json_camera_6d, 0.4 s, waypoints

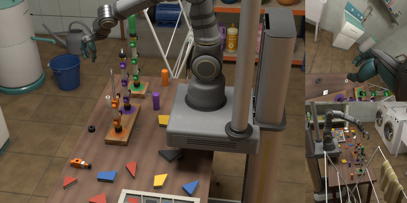R -231 -162 1548, -2 84 54, -66 -42 63, 32, tips 13 17 104, 20 62 106, 5 61 105. Base. Camera 1069, -4 -81 -58
{"arm": {"position": [-0.231, -0.162, 1.548], "rotation": [-0.754, 0.343, -0.561, -0.657, -0.415, 0.629], "gripper": 0.032, "thumb": [0.013, 0.017, 0.104], "index": [0.020, 0.062, 0.106], "middle": [0.005, 0.061, 0.105]}, "base": [0.000, 0.000, 0.000]}

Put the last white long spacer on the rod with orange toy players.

{"arm": {"position": [-0.218, -0.124, 1.619], "rotation": [-0.972, 0.110, -0.206, -0.232, -0.560, 0.796], "gripper": 0.031, "thumb": [0.013, 0.017, 0.104], "index": [0.020, 0.062, 0.105], "middle": [0.005, 0.061, 0.105]}, "base": [0.000, 0.000, 0.000]}
